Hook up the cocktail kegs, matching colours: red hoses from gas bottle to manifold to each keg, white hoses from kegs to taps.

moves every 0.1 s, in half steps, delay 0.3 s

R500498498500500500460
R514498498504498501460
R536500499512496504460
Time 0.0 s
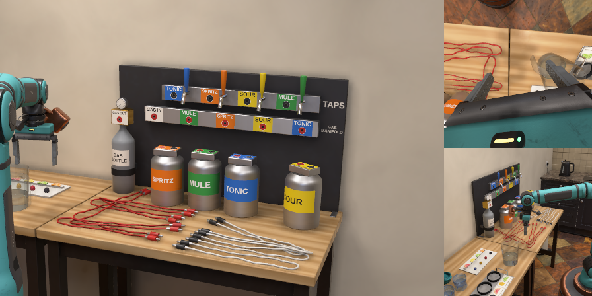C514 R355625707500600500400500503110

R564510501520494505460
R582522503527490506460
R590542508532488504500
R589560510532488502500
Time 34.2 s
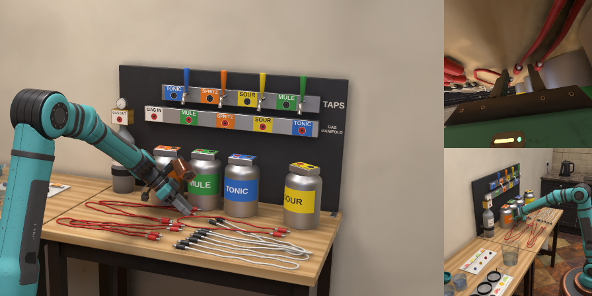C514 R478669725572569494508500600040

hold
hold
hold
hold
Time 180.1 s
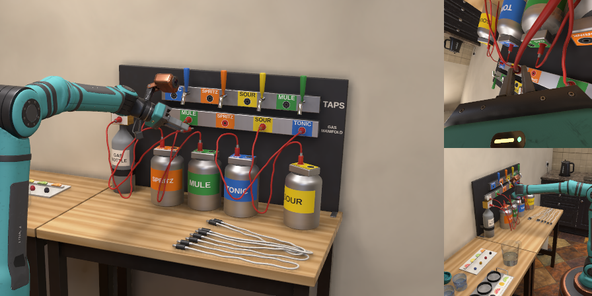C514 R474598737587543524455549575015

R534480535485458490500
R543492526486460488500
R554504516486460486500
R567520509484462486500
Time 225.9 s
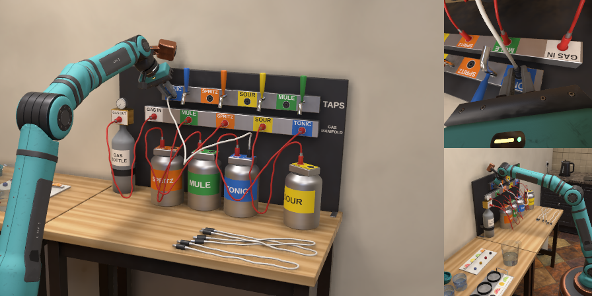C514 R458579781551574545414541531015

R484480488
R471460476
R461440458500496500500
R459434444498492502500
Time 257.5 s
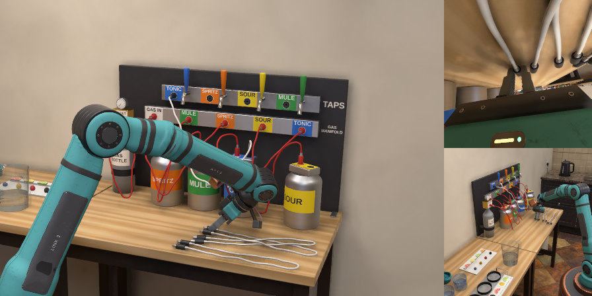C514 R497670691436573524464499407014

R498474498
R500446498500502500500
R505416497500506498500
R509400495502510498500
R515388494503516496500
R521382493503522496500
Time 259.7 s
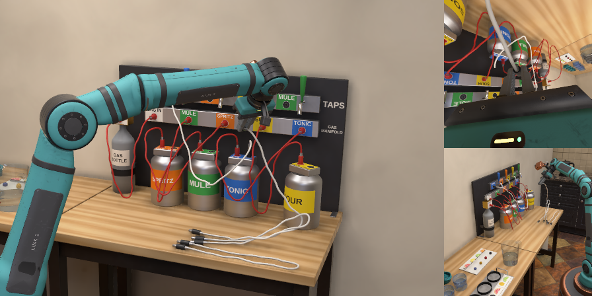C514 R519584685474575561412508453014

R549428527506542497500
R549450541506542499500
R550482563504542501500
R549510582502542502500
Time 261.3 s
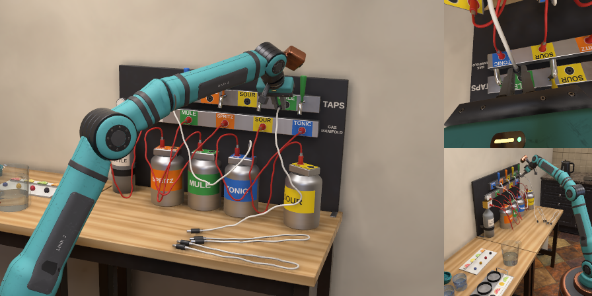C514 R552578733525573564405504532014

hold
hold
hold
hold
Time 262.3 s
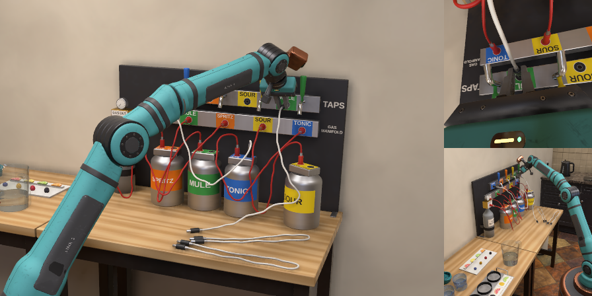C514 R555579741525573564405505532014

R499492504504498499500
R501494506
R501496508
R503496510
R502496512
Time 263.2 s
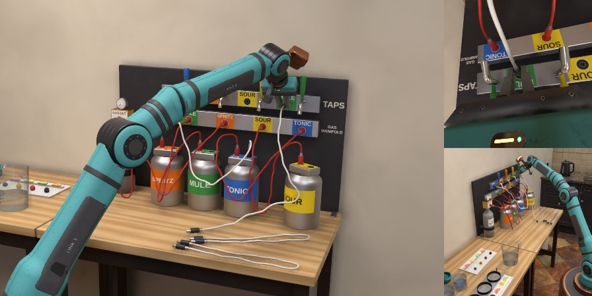C514 R556578744525571565405505532014

R504504531
R502504527
R503502523502500498500
R501502518500500500500
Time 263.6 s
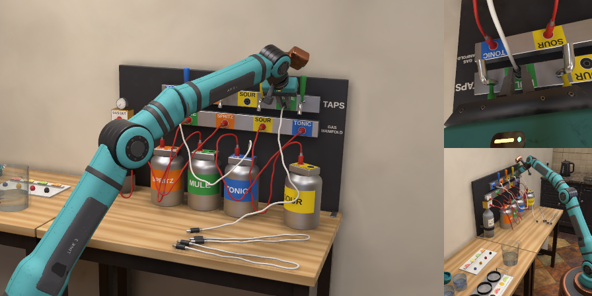C514 R557579746526570567405505532014

R501504518502498498500
R501504518506498497500
R500500512505498497500
R499496504502500500500
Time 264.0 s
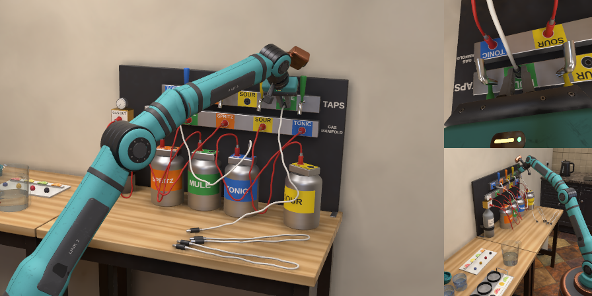C514 R557579747526571566405504532014

R498494498500500500500
R497494494498500500500
R495492495
R495492495
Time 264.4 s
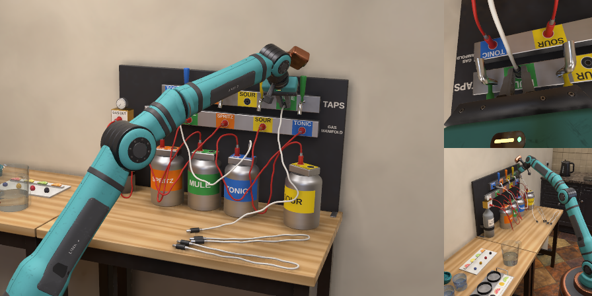C514 R557579747526571566405505532014

hold
hold
R495494495500498500510
hold
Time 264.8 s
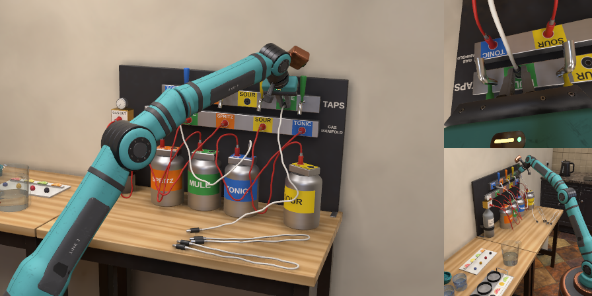C514 R557579747526572565406505532014

hold
hold
R495488489
R487470474
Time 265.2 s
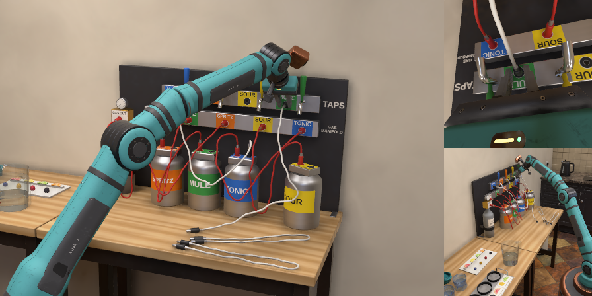C514 R557578746526572565405505532024

R477450450
R467438433498494500500
R456448423496484499500
R446476424492472499500
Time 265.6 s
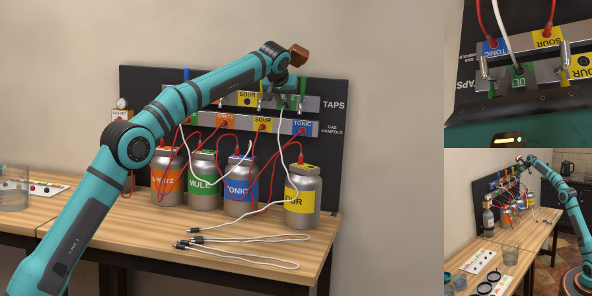C514 R556576744525572565405505532024

R439504429490462497500
R436522435488458496500
R440532439488456498500
R439538445488456498500
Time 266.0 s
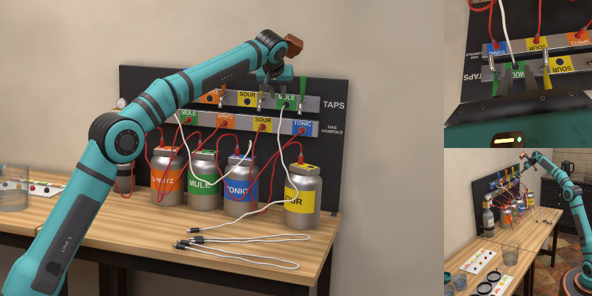C514 R548569731519573565402507520024

R441544447490456499500
R441544447490458497500
R441548447490458499500
R440550449492456499500
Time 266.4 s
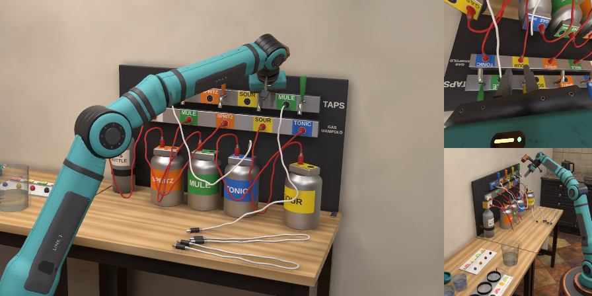C514 R537575721503578563401509493024

R442554450492456499500
R442556450492456499500
R442556450492456499500
R442556450492456499500
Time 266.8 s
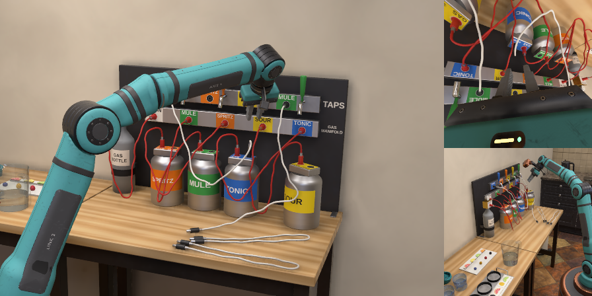C514 R527585712488581558406510466024

R442558450494456499500
R444560450494456499500
R444560450494456499500
R444560452494456499500
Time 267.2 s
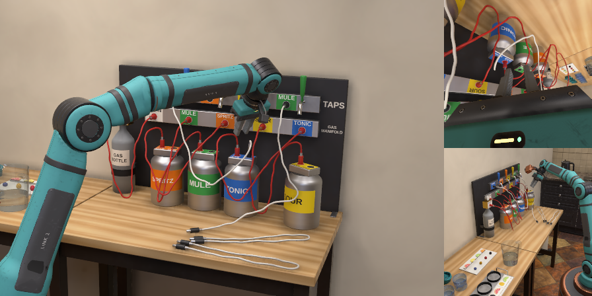C514 R517595703474583549419509441024

R444560454494456499500
R446560452494454499500
R448560452496454501500
R450562453496456501500
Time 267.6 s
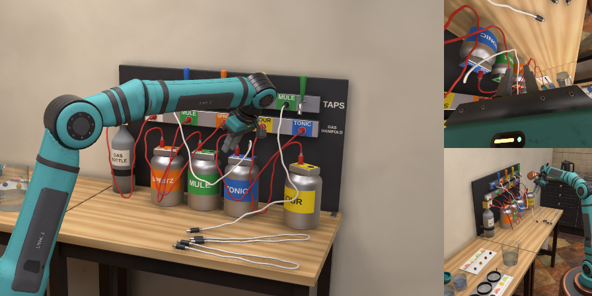C514 R507607695463585537439508421024

R450564455496456501500
R449564457494456501500
R451564459496456501500
R453566461495456503500
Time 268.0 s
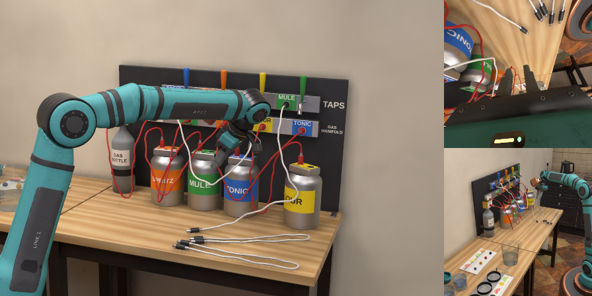C514 R498619686454586523463506407024

R455566461495456503500
R458570466495456503500
R460574470496456501500
R463580477496456501500
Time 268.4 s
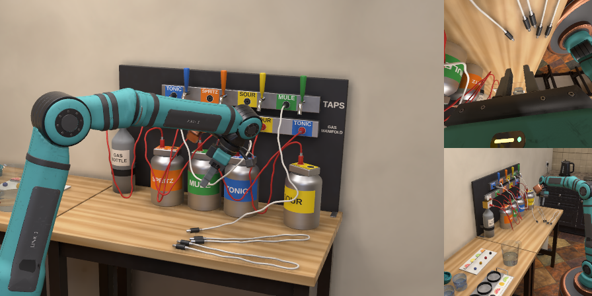C514 R489631679449586508490503401024

R471584490495460503500
R483586506495466503500
R495580522498478502500
R502562529
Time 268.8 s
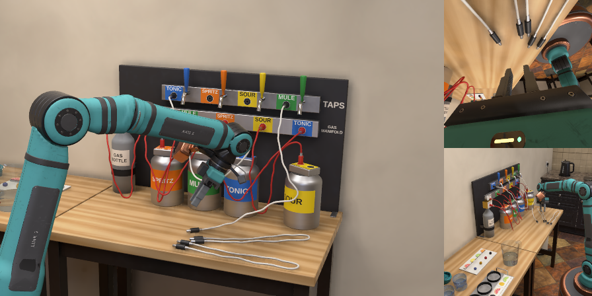C514 R483643675448585493514501401024

R504540527
R504518515500500500500
hold
hold
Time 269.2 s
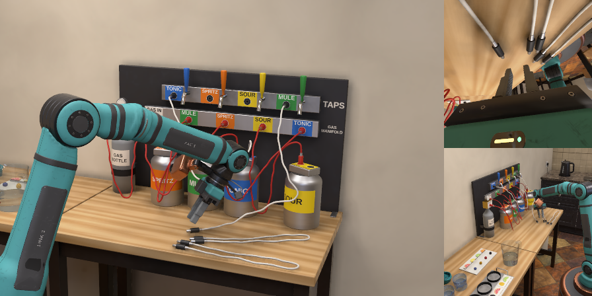C514 R481659678448584483530500405024

hold
R501510508499498504500
R503524519499496506500
R508536529
R510534532
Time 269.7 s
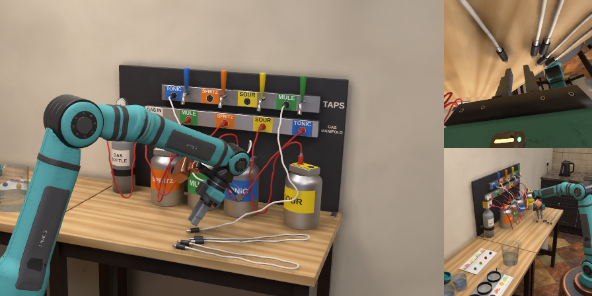C514 R482661680448584483530500405024

R509528525
R504520517500500500500
R501518506
R498508502
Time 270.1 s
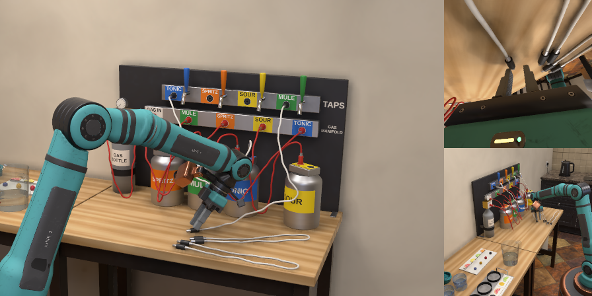C514 R483667684446582482532500405024

R498502500
hold
hold
hold
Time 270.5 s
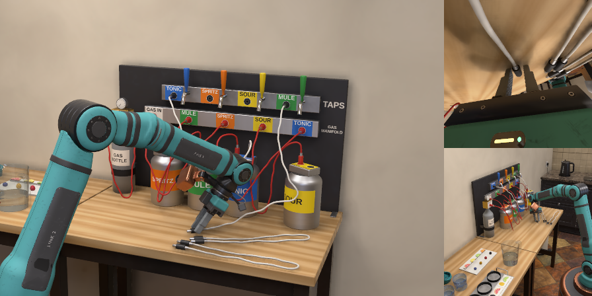C514 R484670687446582482532500405024

R498496498500500500476
hold
hold
hold
hold
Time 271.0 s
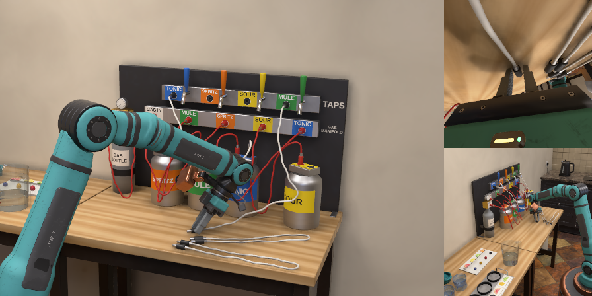C514 R484670687446582482532500405015

hold
R494478485
R490458472500500498500
R488434472506498489500
R490424486513494480500
R495420505518492470500
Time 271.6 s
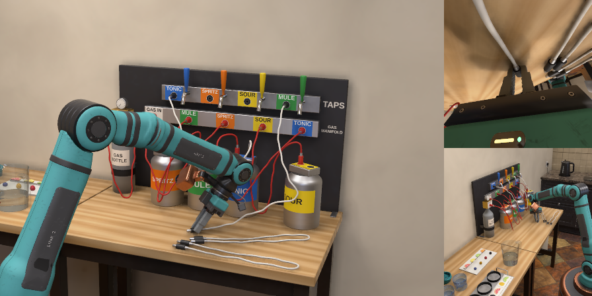C514 R484669686446582481532500405015

R499422518521490467500
R502428529521490465500
R504430533521490465500
R503432537523492465500
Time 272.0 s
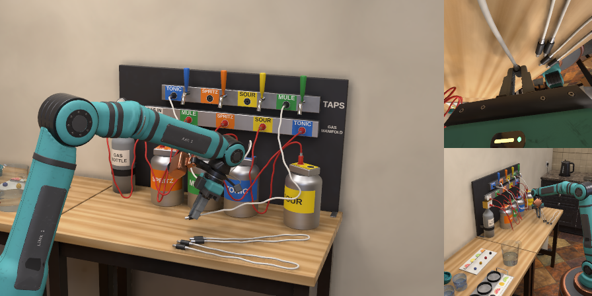C514 R482658683455588485535502406015

R505434537523490465500
R505434539523490465500
R506434543523490465500
R506434545523490465500
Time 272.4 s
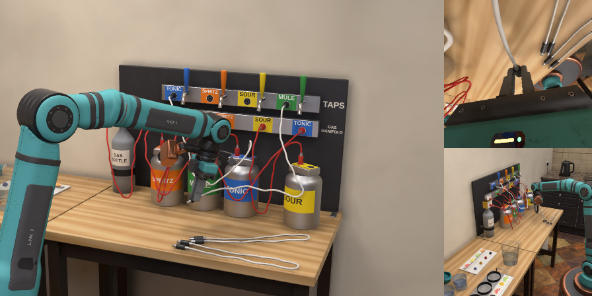C514 R483644690479598497542506409015

R508434546523490465500
R508436547523490465500
R508436547523490465500
R507436549523490465500
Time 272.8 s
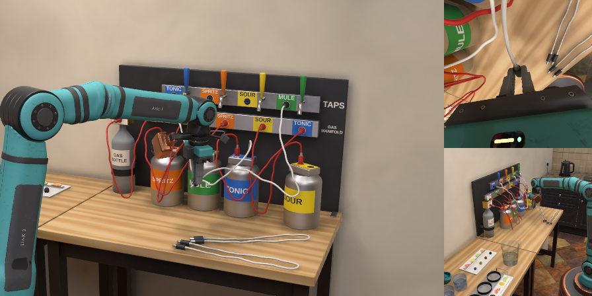C514 R485632698500600510549508413015

R507434549523490465500
R507434549523490465500
R507436551525490465500
R509438552525488465500
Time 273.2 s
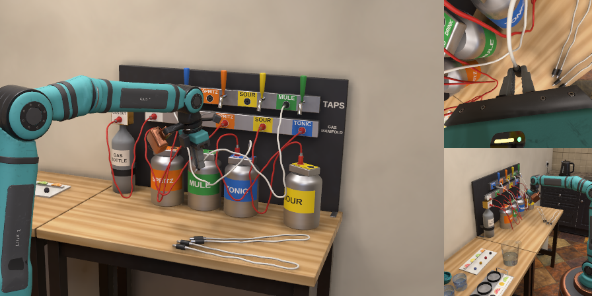C514 R487621707521595524556508418015

R509438552523488465500
R509440554523488465500
R510444556523488465500
R514448558525488465500
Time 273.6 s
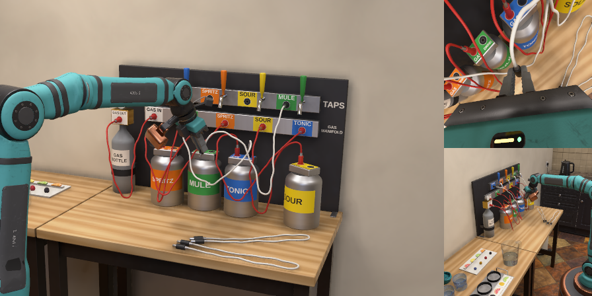C514 R489610717538584539563507423015

R518456561523488467500
R528482562518490472500
R534512561513494480500
R541542556508496489500
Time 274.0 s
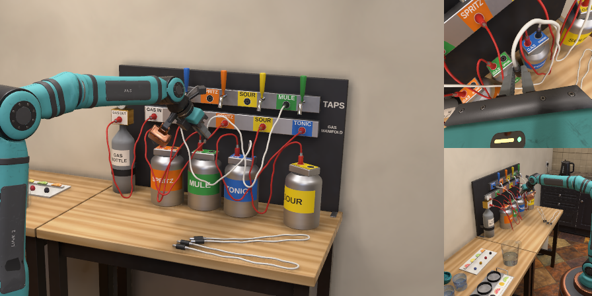C514 R491601727551568553570503429015

R538552548
R531550539
R516538532
R498522530
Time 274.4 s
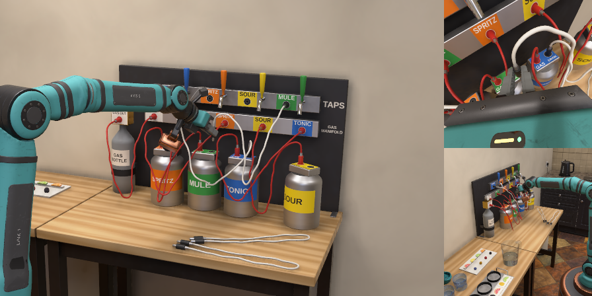C514 R498604739556558559573500432015

R482512528
R474504525
R473502522
R475498517
